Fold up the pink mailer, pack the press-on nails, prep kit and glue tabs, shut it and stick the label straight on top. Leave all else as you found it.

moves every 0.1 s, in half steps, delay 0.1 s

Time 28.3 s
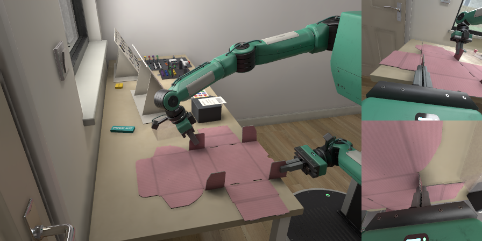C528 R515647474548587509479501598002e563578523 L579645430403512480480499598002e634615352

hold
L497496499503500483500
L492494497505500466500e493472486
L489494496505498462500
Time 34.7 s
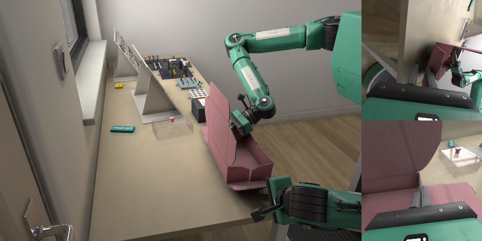C528 R534643478414546481479502598002e566579572 L557643400484562577487421560029e656602333

R499510503 L492498542515500504517
R499512503 L492500547514498502500e486520516
R498514501 L492500551512498501503e483516515
R498516501 L490494547508500503500
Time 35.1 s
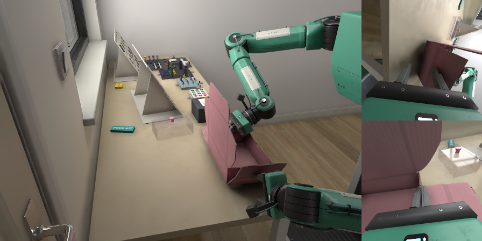C528 R534643478414547481479501598002e566579572 L555642408482552583489415551058e655607335

R497516504 L491488545
L492482538
L495478534
L495478534497500499500
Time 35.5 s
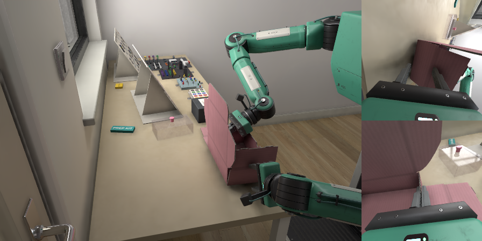C528 R534644478414548481479501598002e566580572 L554640417482550585490413549058e651609338

L493480535492500497500
L492484538479496499500
R498514501 L493488539471492501500
L495498531465490502500
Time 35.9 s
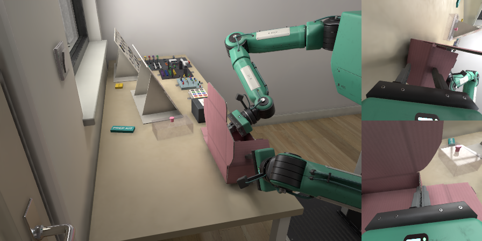C528 R534644478415548481479502598002e566580573 L552636424481559579488419558058e647606338

L496506520463490503500
R498512501 L499510512463490503500
L499514507461492502497
L500516504462492504500e464472509
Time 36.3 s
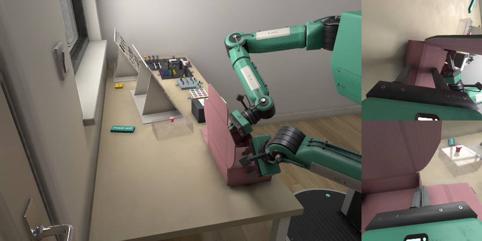C528 R534644478415548481479501598002e566579572 L552637428475577559484437576058e640599338

L499516503462492504495e462478514
L500516504460492504500e459486521
L500516504461494506500e457488526
L499516503462496505500
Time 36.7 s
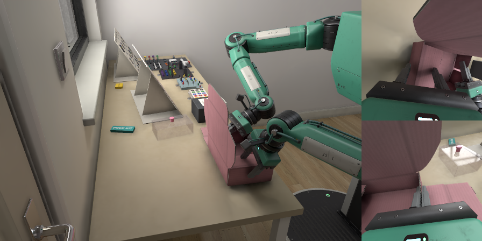C528 R534644478415548481479501598002e566580572 L551640429469589533481461590053e632595341

L500514500462496505500
L501514497461496506500
L502512495461498506491
L503512492460500504500
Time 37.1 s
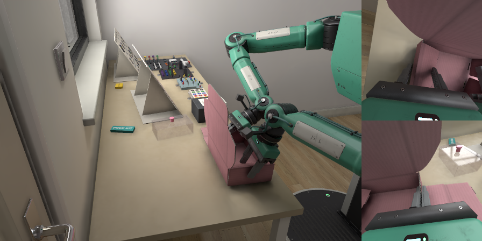C528 R534644478415549481478501598002e566579572 L551643428464593505480486597045e624593347

L504508489462500505493
L504506489462500505500
L503506487465500506497e469488527
L502504486477502516500
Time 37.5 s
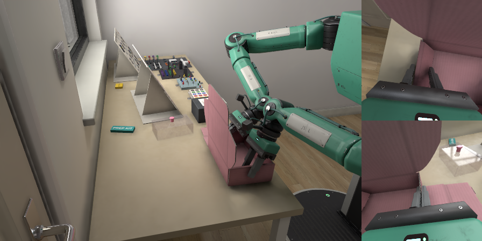C528 R534644478415548480478501598002e566579572 L552645426460589479480513597035e616591354

L504502485492504524489
L504504491507502519500
L503508496518500509490
L500508500515500504476
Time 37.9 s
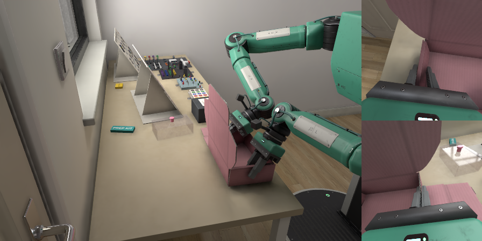C528 R534644478415549480478501598002e566580572 L552645424447582478479512597019e618591352

L501508502510500502500
L501508502
hold
hold
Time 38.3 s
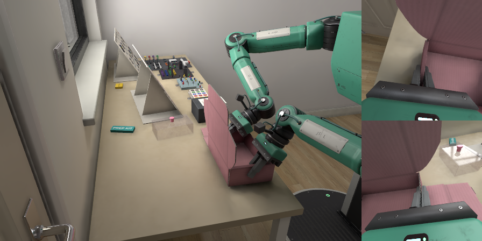C528 R534644478415549480478501598002e566579572 L552645424446583487480503598009e622592348

L500516500495498498497
L501526502
L500534500
L502540499495496498507
L504548498e495516512
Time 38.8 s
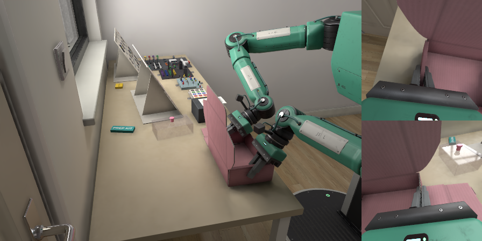C528 R534645478416550481478501598002e566579572 L552646425445583487481503598009e622593348

L502548499495496498507
L502544499
L500534500
hold
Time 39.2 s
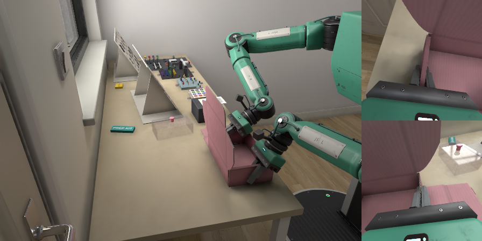C528 R534645478415550481478501598002e566580572 L552651425446583486480503598011e622595349

L499526498496498500500
L499516498498498501500
L499506498502498504500
L499504498502498504500
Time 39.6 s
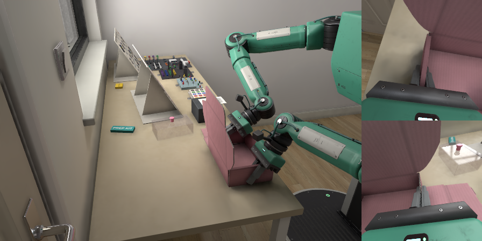C528 R534645478415550481478501598002e566580572 L552652425446583487480503598011e623595349

hold
hold
R498502501499500507520 L499506498500500500490
R504490500498500501500
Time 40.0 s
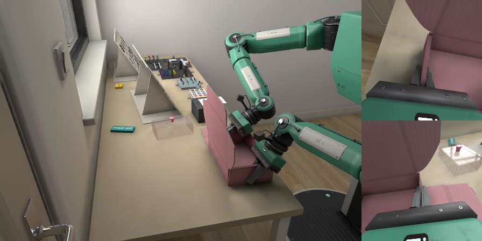C528 R534644478415548481478501598002e566580572 L552651425446583488480501598010e623595349

R516462501e498482505 L499504498498498501500
R525432505497498504500e500464513 L501502497
R523428511493494490500e509452540 L503502492
R510450524490492476500e520450562 L501500497
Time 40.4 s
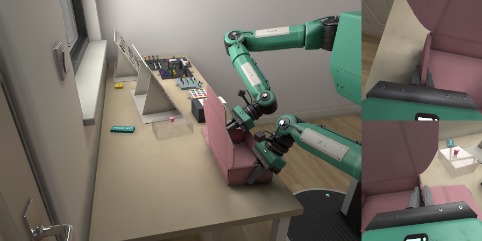C528 R537637478415550481478501598022e566575574 L552651424446583488480500598009e624595348

R501472524489488470500 L504498485501500502500
R499486521488488468496 L508498471504500503500
R500496513488488466500 L510498462511500504500
R502502508487490464500 L511498454515500504500
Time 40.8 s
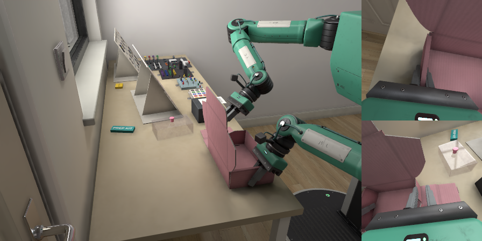C528 R537630483430565471473514595018e571566588 L553651421445583489479500598009e627595346

R504504504488490463500 L511500450515500504500e557484454
R504506503489488465495 L513500449515500504500
R504506503488488466500 L513498449511500504500
R504504504488488466500 L512498452505500502500
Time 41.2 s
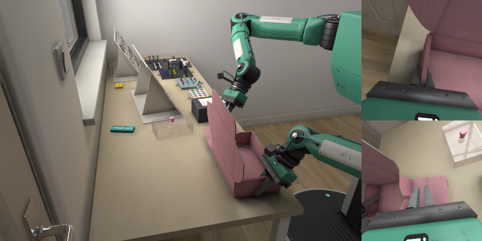C528 R538631485452578459471530591013e575561595 L555651410444583498479488597009e639592336

R503502510489490465500e508474512 L511500454
R503504514489490465496e507482510 L510500462
R501506524489490465500 L507500470
R501508533489488465500 L505500479
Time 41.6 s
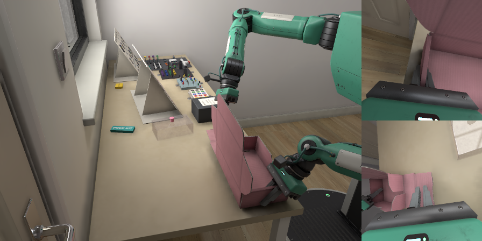C528 R538632486477583449474545585008e577557598 L557651400443582500479486597009e648589331

R502522535489488465500 L502502490
R503538532489490465500 L502504499
R505558520490492471500
R506572504493492481492 L500504500
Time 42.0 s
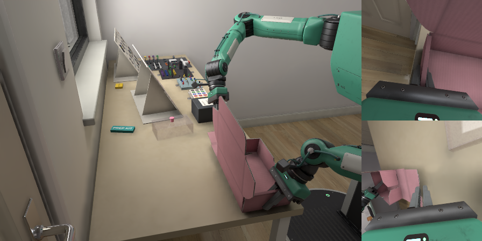C528 R538637493504581442481558579008e580563602 L558652398444583500479486597009e650588329

R509562482 L500504500
R511542468499500498500e479520468
R510520462 L500504500497500504500
R509506464 L500504500495500503500
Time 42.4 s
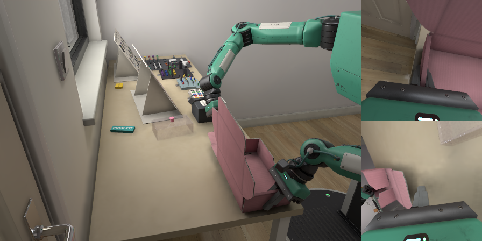C528 R539650491513578439483562577000e578572598 L558652398444583500479486597009e650588329

R507498474 L499504503489500501500
R504490487500500500500 L499504503485500501500
R504478487495500498500 L499504503485500501500
R506470481488500499510 L500504504485502501500
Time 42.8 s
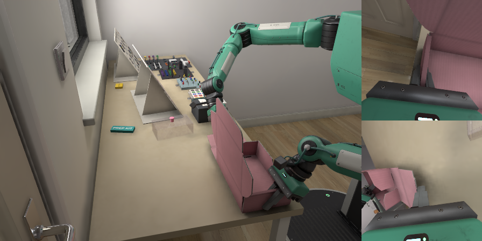C528 R540650485513578439484562577000e575572594 L558652398446584494479494598009e647588331

R507468479483498497507 L500504504490502503500
R506468477480498496519 L499504503495500503500
R506478472479500495500 L501504502
R509488469478500496530
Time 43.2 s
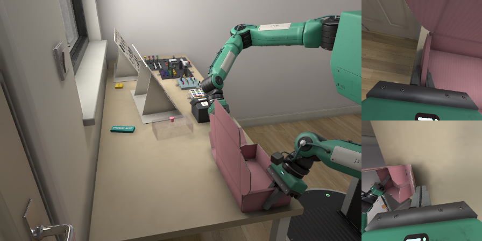C528 R541644481515571431485571569010e577575596 L558652398447584488479501598009e644589332

R511496463478500496500e503540492
R513502455478500496517e498542483
R512502452480500496500e496540478
R512500452483500497500
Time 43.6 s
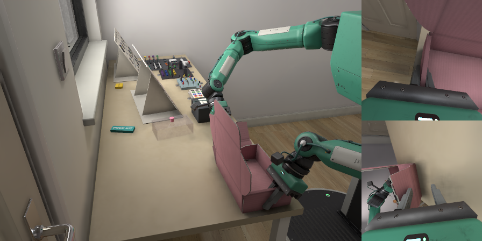C528 R543642473517558420488582556056e577583595 L558652398447584488479501598009e644589332

R511494454488500499500
R511488459495500498500
R509480464
R508476467
